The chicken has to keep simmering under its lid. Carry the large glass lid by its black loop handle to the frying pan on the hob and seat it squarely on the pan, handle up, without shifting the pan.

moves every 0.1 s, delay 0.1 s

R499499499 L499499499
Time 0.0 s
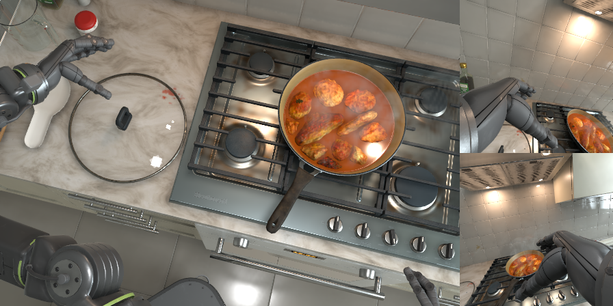C572 R563682250450556566566476571081t513490603i518589604m503590605r489590602l476588586e564718151 L447672344582557504505500400081t513510603i518411604m503411605r489410602l476412586e370699281

hold
Li501500500r500509501l500502501
R500500498 Lm501500500r500536496l502520506
L500500498i502500500m502500500r502553473l505545497
Lr502543457l506551473
Lr502519463l503531461
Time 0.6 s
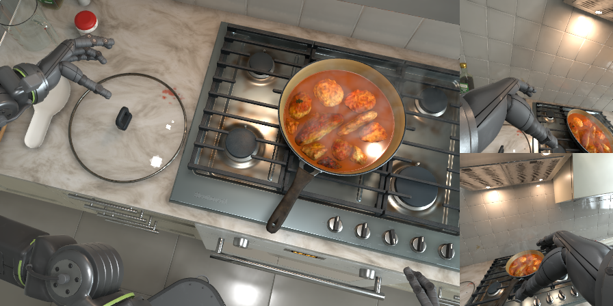C572 R563682250450556566566476571081t513490603i518589604m503590605r489590602l476588586e565718151 L447672345582557504505500400081t513510603i519411604m504411605r489448596l478436591e370698281

Ll501509471
R499499499 Ll500500487
Li500501500r500499496l501500495
L500500499499500499500t500494501i500508501m500506500
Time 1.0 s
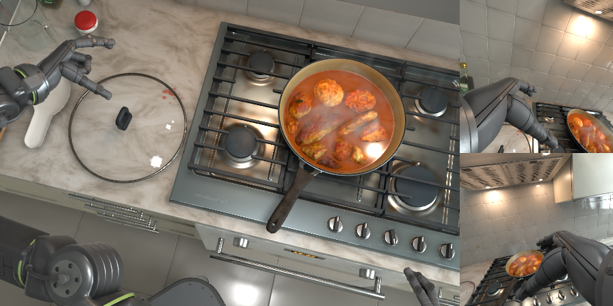C572 R563682250450556566566476571081t513490603i518589604m503590605r489590602l476588586e564718151 L447672344582557504505500400081t513511603i520411604m505411605r491467559l482467553e370698281

L500501499497500498500t500489501m500512500
L501504500493499496500t500492501i500507501m500511500r500500499
L502507501489498495500t500495500i500505500m500505500
L504510503485497493500t500495501i500503500m500502500
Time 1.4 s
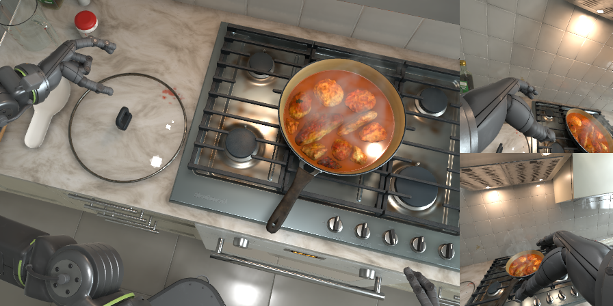C572 R563682250450556566566476571081t513490603i518589604m503590605r489590602l476588586e565718151 L447672344583555503505497400069t513501605i520419605m505421605r491466556l482467550e370698281

L504512503482497491500t501478500i500510501m500509500r500500498l500499498
L504514504479496490500t500496500i500501500m500502500r500500499l500499500
L504514504478496490500t500485499i500508500m500508499r500500498l500500499
L503514503479495491500t499510499i500496499m500496500r500500501l500500501
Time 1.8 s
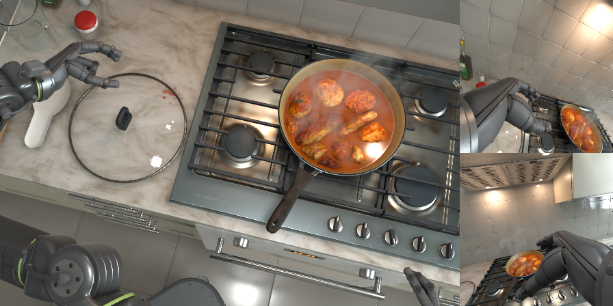C572 R563682250450556566566476571081t513490603i518589604m503590605r489590602l476588586e565718151 L449676346588548496507478403048t513488605i520427606m505427605r492466555l482467549e370697282

L503512503482495492500
L502510501485496494500l500500501
L501506501489497496500e500501502
L500504500493498498500
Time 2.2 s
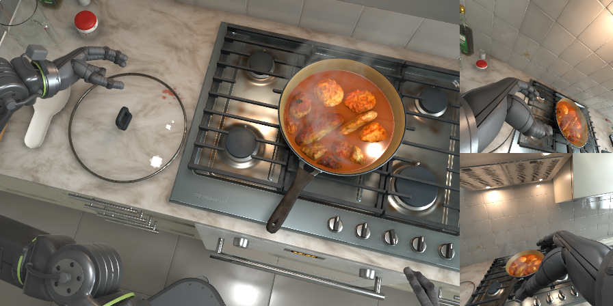C572 R563682250450556566566476571081t513490603i518589604m503590605r489590602l476588586e565718151 L450680347592538491509456411060t512496604i520424605m505424605r492466556l482467550e370696282

hold
hold
hold
hold
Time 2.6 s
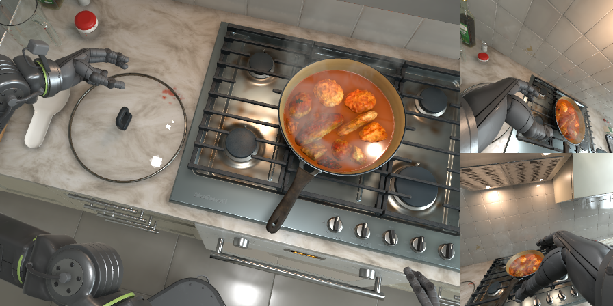C572 R563682250450556566566476571081t513490603i518589604m503590605r489590602l476588586e565718151 L451681347593536490510451414062t512498604i520423605m505423605r492466556l482467550e370696283

hold
hold
L499498497
hold
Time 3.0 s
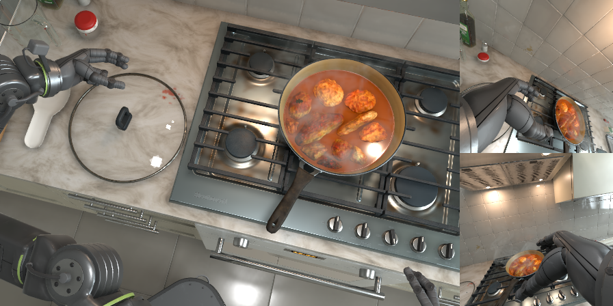C572 R563682250450556566566476571081t513490603i518589604m503590605r489590602l476588586e565718151 L451681347593536490510451414062t512498604i520423605m505423605r492466556l482467550e370696283

hold
hold
hold
L500500498500500499500
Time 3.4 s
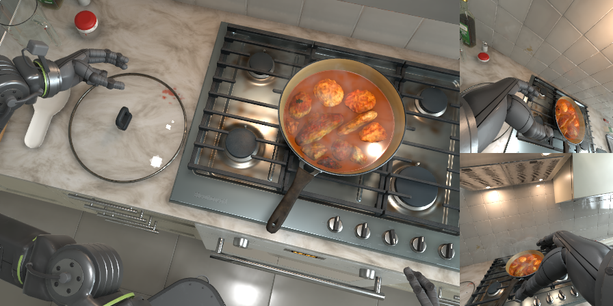C572 R563682250450556566566476571081t513490603i518589604m503590605r489590602l476588586e565718151 L450681347593536490510451414062t512498604i520423605m505423605r492466556l482467550e370696283

L501503499495499498500
L502510501485496494500
L503521505470491489500
L504534508452484485500
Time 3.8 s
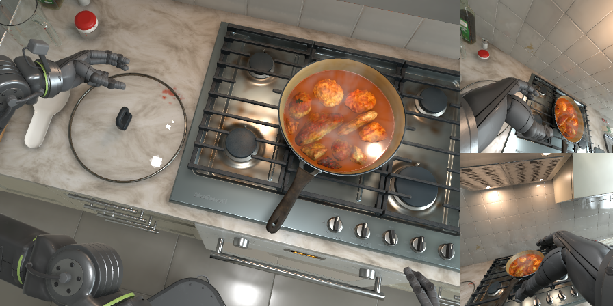C572 R563682250450556566566476571081t513490603i518589604m503590605r489590602l476588586e565718151 L451682347594533489510446416062t512498604i520423605m505423605r492466556l482467550e370696283

L502548511435476482500e499480504
L497561512420467481500e500475506
L488572512409457483500e499473504
L477580509403448486500e500473506
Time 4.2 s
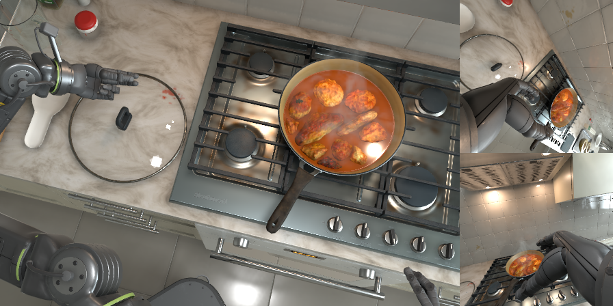C572 R563682250450556566566476571081t513490603i518589604m503590605r489590602l476588586e564718151 L452695351599511497509406469062t512498604i520423605m505423605r492466556l482467550e370691284

L466584504400442491500
L456583499402439496500
L450577493408439500500
L447566489418443503500
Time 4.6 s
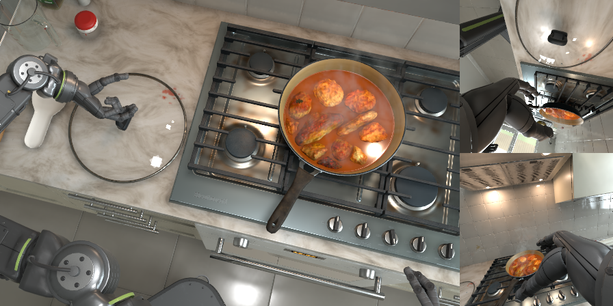C572 R563682250450556566566476571081t513490603i518589604m503590605r489590602l476588586e564718151 L443722355588522543483431570062t512498604i520423605m505423605r492466556l482467550e370683286

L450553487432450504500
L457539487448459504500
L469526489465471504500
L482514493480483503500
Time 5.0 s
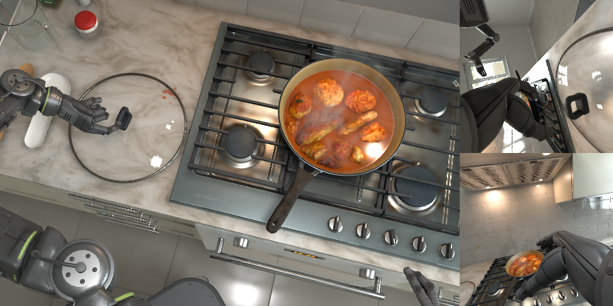C572 R563682250450556566566476571081t513490603i518589604m503590605r489590602l476588586e564718151 L426743352557567548437497578062t512498604i520423605m505423605r492466556l482467550e371676288

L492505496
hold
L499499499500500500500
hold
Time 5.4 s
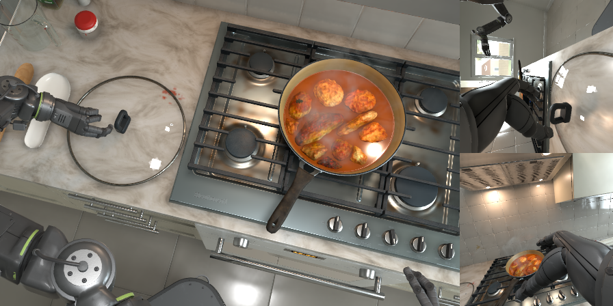C572 R563682250450556566566476571081t513490603i518589604m503590605r489590602l476588586e564718151 L421747351548576543426508567062t512498604i520423605m505423605r492466556l482467550e372674288

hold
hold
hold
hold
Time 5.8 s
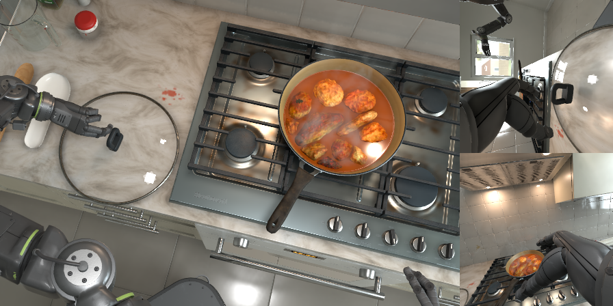C572 R562682250450556566566476571081t513490603i518589604m503590605r489590602l476588586e564718151 L421747351548576544426508567062t512498604i520423605m505423605r492466556l482467550e372675288

L499499493
L497498487
L494497477
L491497470
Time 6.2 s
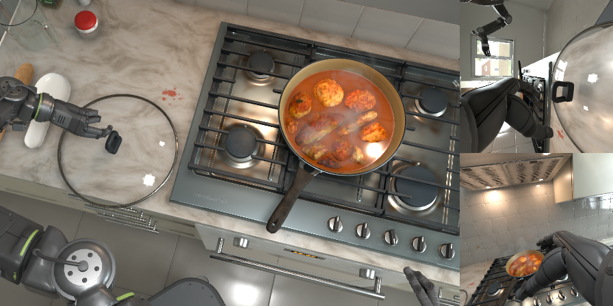C572 R563682250450556566566476571081t513490603i518589604m503590605r489590602l476588586e564718151 L421747350548576544426508567062t512498604i520423605m505423605r492466556l482467550e371674287

L490497465
L490497465
L492497470
L493497478e499490485
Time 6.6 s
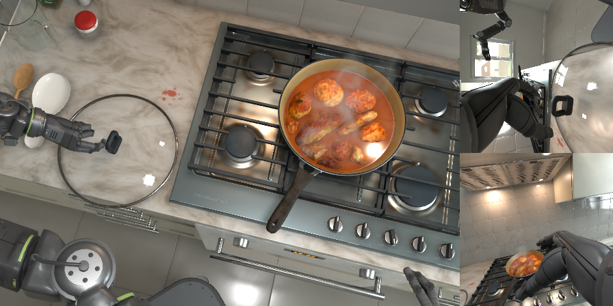C572 R562682250450556566566476571081t513490603i518589604m503590605r489590602l476588586e564718151 L418746340548576544426508567062t512498604i520423605m505423605r492466556l482467550e369671279

L496498487
hold
hold
hold
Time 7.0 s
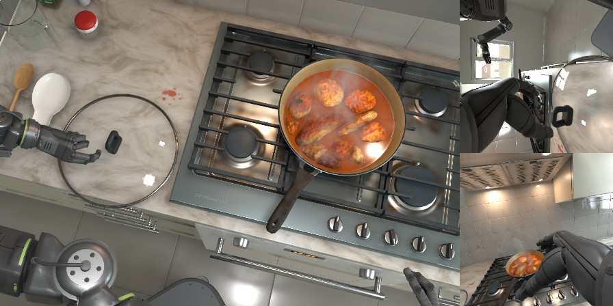C572 R562682250450556566566476571081t513490603i518589604m503590605r489590602l476588586e565718151 L416745334548576544426508567062t512498604i520423605m505423605r492466556l482467550e369669275

hold
L503505501t500496500i500503500m500503500
L507511505t500494500i500506500m500505500
L513521511t500494500m500505500
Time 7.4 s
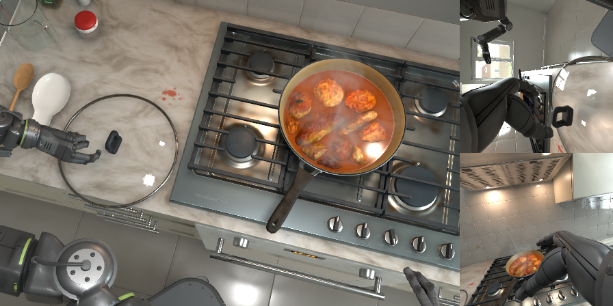C572 R562682250450556566566476571081t513490603i518589604m503590605r489590602l476588586e565718152 L416746335548576544426508567061t512497604i520424605m505424605r492466556l482467550e369669275

L517528516t500495500i500505500m500505500
L520531518t500495500i500505500m500505500
L518530517t500495500i500505500m500505500
L515523513t500496500i500505500m500505500
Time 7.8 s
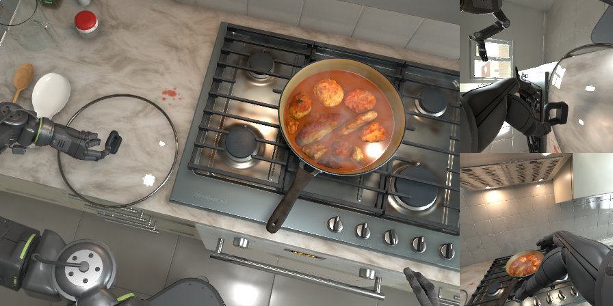C572 R562682250450556566566476571081t513490603i518589604m503590605r489590602l476588586e565718151 L421754339548576543427508567047t512490604i520431605m505431605r492466556l482467550e370674282

L511516509t500496500i500505500m500505500
L506509504t500496500i500505500m500505500
Lt500496500i500505500m500505500
Lt500496500i500505500m500505500
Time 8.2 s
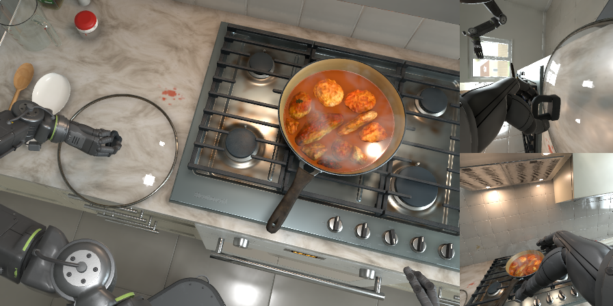C572 R563682250450556566566476571081t513490603i518589604m503590605r489590602l476588586e565718151 L426760343548576543426508567036t512485604i520437605m505437605r492466556l482467550e372679289

Lt500496500i500505500m500505500
Lt500496500i500505500m500505500
Lt500496500i500505500m500505500
Lt500496500i500505500m500505500
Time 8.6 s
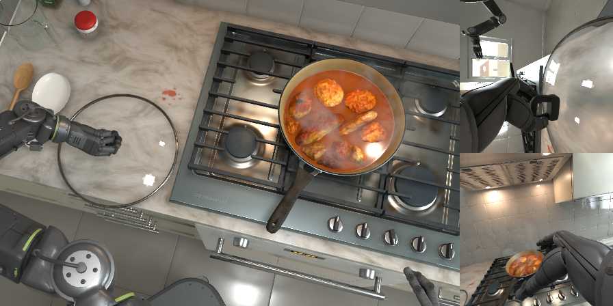C572 R563682250450556566566476571081t513490603i518589604m503590605r489590602l476588586e565718151 L426761343548576544426508567025t513481604i520443605m505443605r492466556l482467550e372679289

Lt500496500i500505500m500505500
Lt500496500i500505500m500505500
Lt500496500i500499500m500506500
Lt500495500i500499500m500506500
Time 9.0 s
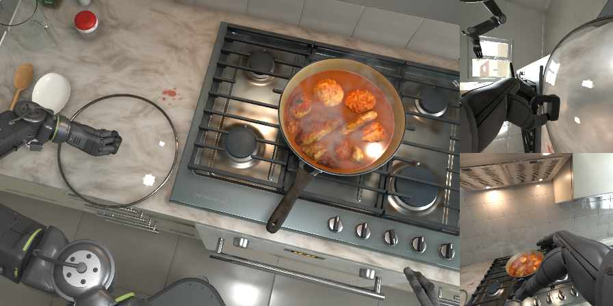C572 R563682250450556566566476571081t513490603i518589604m503590605r489590602l476588586e565718151 L426761343548576544426508567015t513476604i520448606m505449606r492466556l482467550e372679289

Lt500495500m500506500
Lt500495500m500501499
Lt500495500
Lt500495500
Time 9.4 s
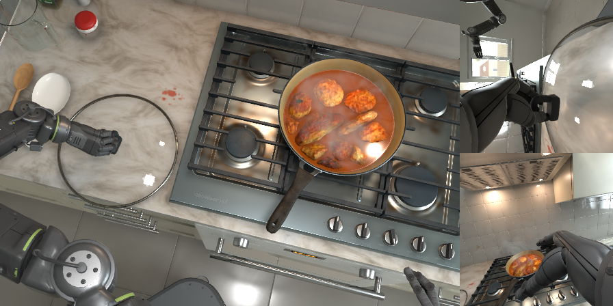C572 R563682250450556566566476571081t513490603i518589604m503590605r489590602l476588586e565718151 L426761343548576544426508567008t513470605i520446606m505453606r492466556l482467550e372679289

Lt500495500
L499496499t500497499i500502499
L499490499t501490496i499508498m500507497r500500499l501500499
L500480499t503476487i498515495m499514493r500500497l500500498
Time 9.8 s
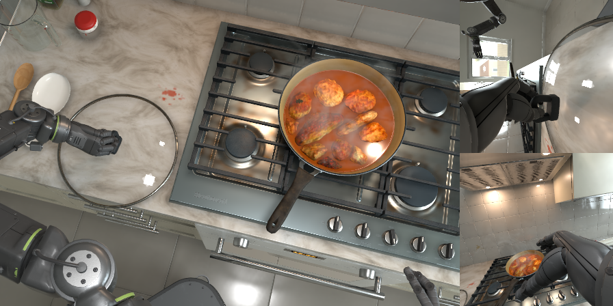C572 R563682250450556566566476571081t513490603i518589604m503590605r489590602l476588586e565718151 L426761343548576544426508567003t513465604i520447606m505452606r492466556l482467550e372679289

L501468498t505465474i496521490m498521486l501500498
L502454498t505463471i497519490m498521485l501500498
L503440497t504465473i496517492m498521486r500500498l501500498e498472481
L505436498t504468476r500500498
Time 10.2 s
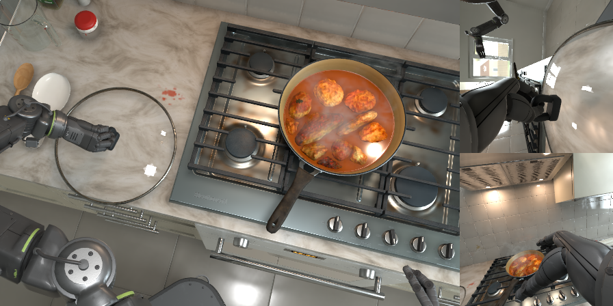C572 R562682251450556566566476571081t513490603i518589604m503590605r489590602l476588586e565718151 L426753344548576543426508567000t515459601i521454603m505456604r492466553l482467548e371674287

L507439498i498517492m498519487r500500498l500500498
L507450499i498519491m498518488r500500498l500500498
L507462499
L505474499r500500498l500500498
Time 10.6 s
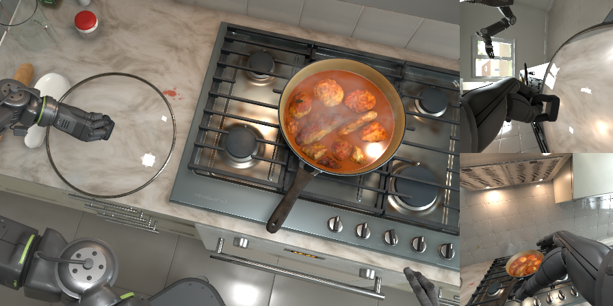C572 R563682250450556566566476571081t513490603i518589604m503590605r489590602l476588586e564718151 L428734343547577544426508567000t514458601i519453604m505458604r492466551l482467545e371665281

hold
hold
Lt504468476r500499499l500499499
L500498498
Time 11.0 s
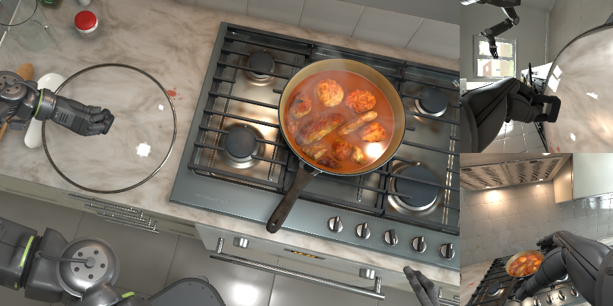C572 R563682251450556566566476571081t513490603i518589604m503590605r489590602l476588586e565718151 L430728344548576543426508567000t514458601i519453604m505458604r492467549l482467544e372662280

hold
L501498498
L505494498m498518487r500499499l500499500
L511491499
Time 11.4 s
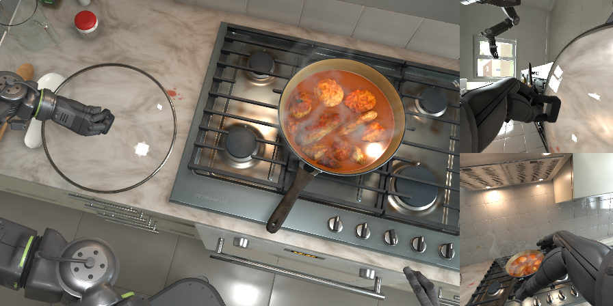C572 R562682250450556566566476571081t513490603i518589604m503590605r489590602l476588586e565718151 L430729344548576543426508567000t514458601i519453604m505458604r492466548l482466543e372662280

L520485500500501500500
L530482501
L541478503499502500500
L551477504t503469477r499499499
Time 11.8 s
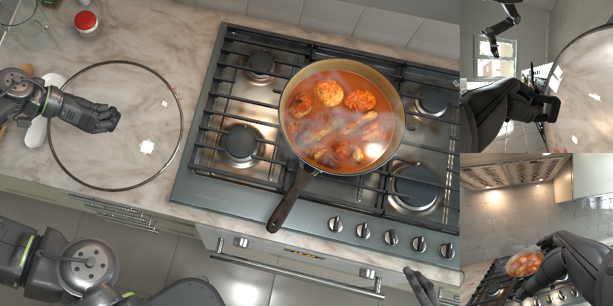C572 R562682250450556566566476571081t513490603i518589604m503590605r489590602l476588586e564718151 L435726344548577543427508568000t514458601i519453604m505458604r492465547l482465543e373660282

L559479505499502500500
L565484505499503499500e517500537
L568489505499503499500e520505542
L569493505499503499500
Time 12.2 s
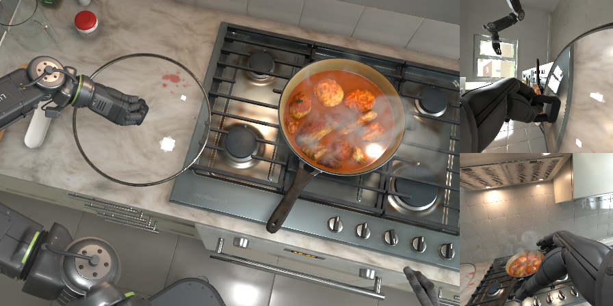C572 R563682250450556566566476571081t513490603i518589604m503590605r489590602l476588586e564718151 L453720346548578541428509569000t514458601i519453604m505458604r491464547l482465543e378658291

L569495506499503499500
L569496506499503499500
L570497506499503499500
L570497505499503499500
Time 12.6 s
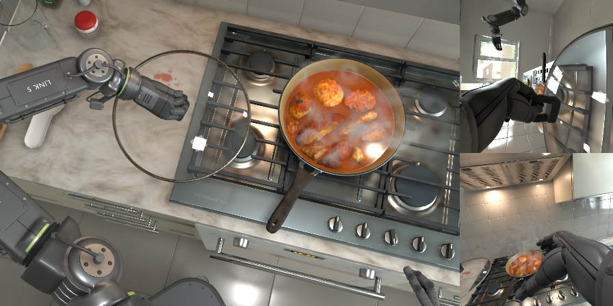C572 R563682250450556566566476571081t513490603i518589604m503590605r489590602l476588586e564718151 L476719349550578537431510572000t514458601i519453604m505458604r491464547l482465543e386660305

L570497506499504499500
L570496506498504499500e541547544
L569496505498504499500
L568496507498503498500e552595536
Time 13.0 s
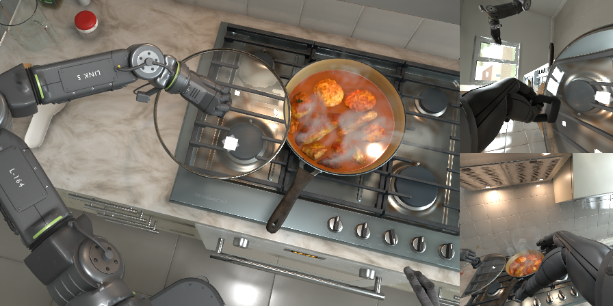C572 R563682250450556566566476571081t513490603i518589604m503590605r489590602l476588586e564718151 L499719350551579533434511575000t514458601i519453604m505458604r491464547l482465543e400669320

L567496509t503470478e564598528
L568496510499501499500e576584520
L570495508499501499500
L572495506499502500500
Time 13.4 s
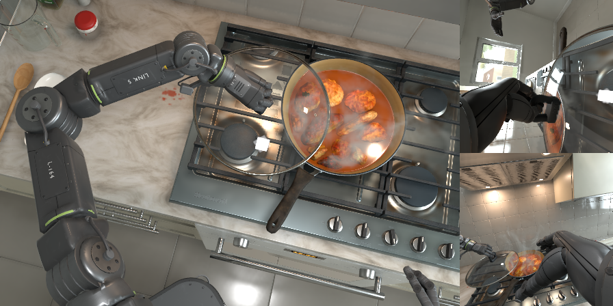C572 R562682251450556566566476571081t513490603i518589604m503590605r489590602l476588586e565718151 L521719353553580529437514577000t514458601i519454604m505458604r491464547l482465543e418698330

L572497505500502500500
L570500504500503500500
L566506504
L561511504500502499500
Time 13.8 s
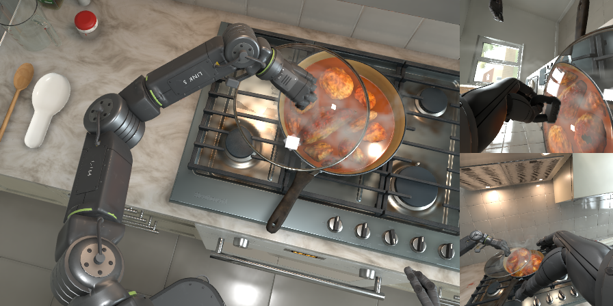C572 R563682250450556566566476571081t513490603i518589604m503590605r489590602l476588586e565718151 L544720356554581525439516578000t514458601i519454604m505458604r491464547l482465543e445708332

L552514503
L543513502501501500500
L531510501501501500500t502470479
L521506500
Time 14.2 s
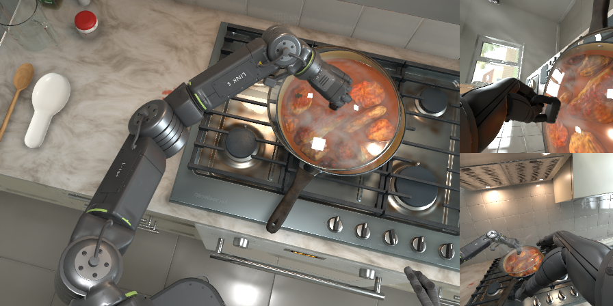C572 R563682250450556566566476571081t513490603i518589604m503590605r489590602l476588586e565718151 L563725357554581523441517579000t514458601i519454604m505458604r491464547l482465543e466707328

L512502499
hold
hold
hold
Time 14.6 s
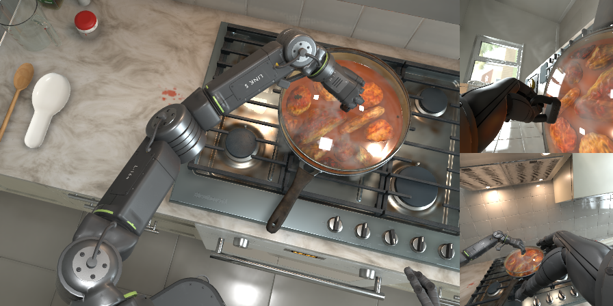C572 R563682250450556566566476571081t513490603i518589604m503590605r489590602l476588586e565718151 L569728358554581523442517580000t513459601i519454604m505458604r491464547l482465543e473706326

hold
hold
L498496497
hold
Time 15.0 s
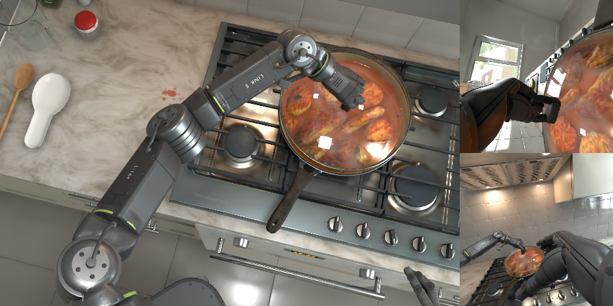C572 R563682250450556566566476571081t513490603i518589604m503590605r489590602l476588586e565718151 L569728358554581523442516580000t513458601i519454604m505458604r491464547l482465543e473706326

L497496497
hold
hold
hold
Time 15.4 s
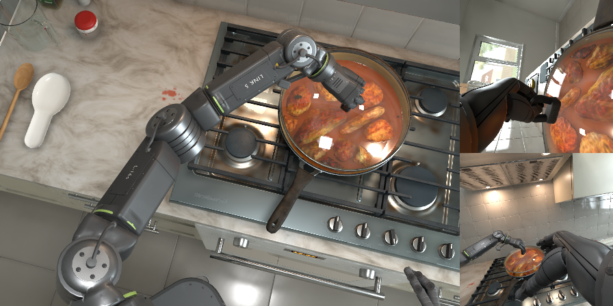C572 R563682250450556566566476571081t513490603i518589604m503590605r489590602l476588586e565718151 L569728358554581523442516580000t513458601i519454604m505458604r491464547l482465543e473706326

L498500498499500499500
L498504498498500499500
L498510499497500499500
L498514499496500499500
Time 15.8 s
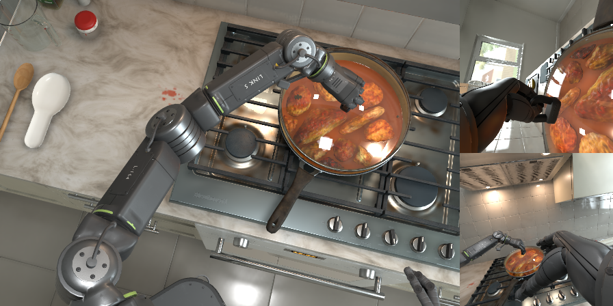C572 R563682250450556566566476571081t513490603i518589604m503590605r489590602l476588586e565718151 L569728358555581523442517579000t513458601i519454604m505458604r491464547l482465543e473706326

L498514498
L498512498t501470479i496518490
L498508498
L498505498
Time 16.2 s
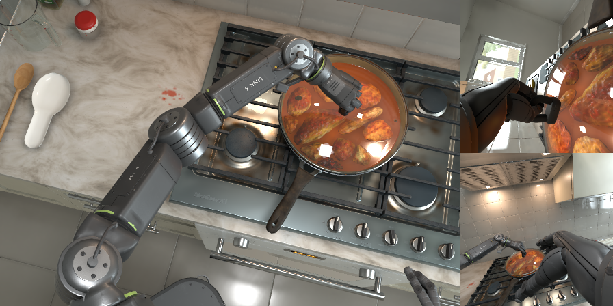C572 R563682250450556566566476571081t513490603i518589604m503590605r489590602l476588586e565718151 L569734358555581519442521579000t513459601i520454604m505458604r491464547l482465543e474708325

L498502497i496516492
L498500497
hold
Li497518491
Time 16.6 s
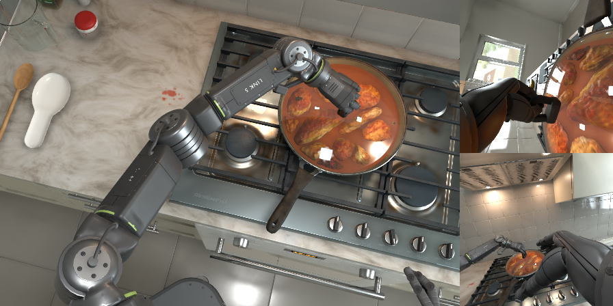C572 R563682250450556566566476571081t513490603i518589604m503590605r489590602l476588586e565718151 L569736358556581519442521579000t513458601i519454603m505458604r491464547l482465543e474709324

Li497518490
hold
L499499498500500500500t500484491i499509496m499509494
L499498498t500499500i499500500m500500501
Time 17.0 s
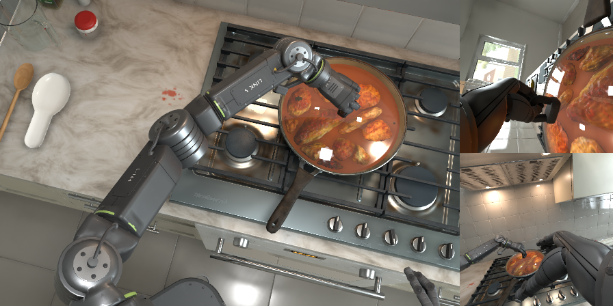C572 R563682250450556566566476571081t513490603i518589604m503590605r489590602l476588586e565718151 L569736358555581519442521579000t513458601i519455603m505458604r491464547l482465543e474709324

L498497498t500501500i499499500m500499500
Lt499501500i499499500m499498500
Lt499502499i500499499m500498499
Lt499502500i500498500m500497500
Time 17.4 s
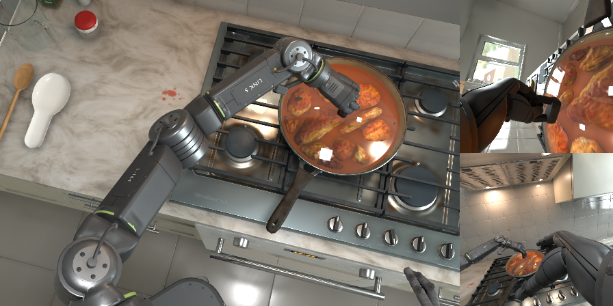C572 R563682250450556566566476571081t513490603i518589604m503590605r489590602l476588586e565718151 L569736358555581519442521579000t514460602i519452604m505457604r491464547l482465543e474709324

Lt498512502i500491501m500489501r500501503l500502502
Lt498520503i500485502m500482501l500501502
Lt499525502i501480501m499478500r500502506l501501505
Lt500524501i501480500m500480500r500501503l501500503
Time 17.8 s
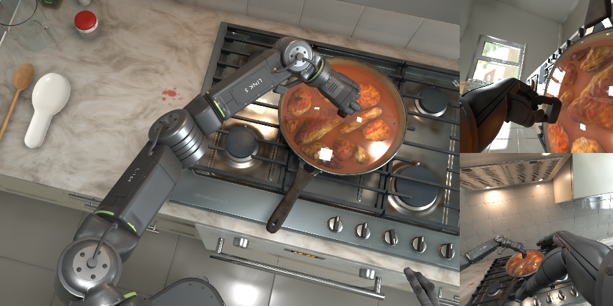C572 R563682250450556566566476571081t513490603i518589604m503590605r489590602l476588586e565718151 L569735357556581519442521579014t513471603i519443605m506446605r491465549l481466544e474709324

L499497499t500518500i501485500m500486500
L497492498i500493500r500500502l500500501
L494484497i500499500
L490476495i500502500l500500501
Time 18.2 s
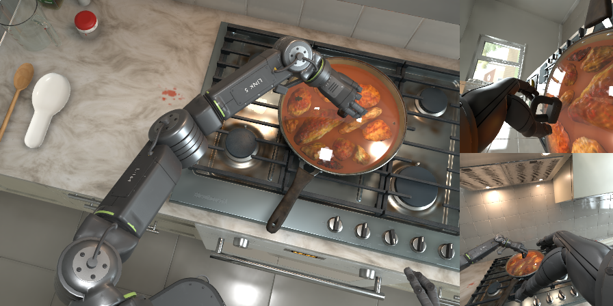C572 R563682250450556566566476571081t513490603i518589604m503590605r489590602l476588586e565718151 L569735358555581519442521579059t512495604i520422605m505425605r491466552l482466547e474708325

L487467494r500500502l500500501
L483457492l500500501
L478450489
L473446486
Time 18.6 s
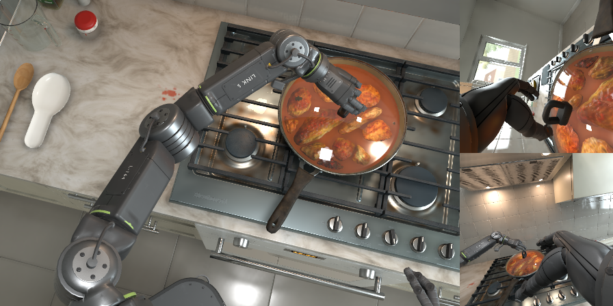C572 R563682250450556566566476571081t513490603i518589604m503590605r489590602l476588586e565718151 L565726356555581520442521579060t512497604i520424605m505425605r491466555l482466549e469707327

L471450482
L471458481
L474468482
L479478485
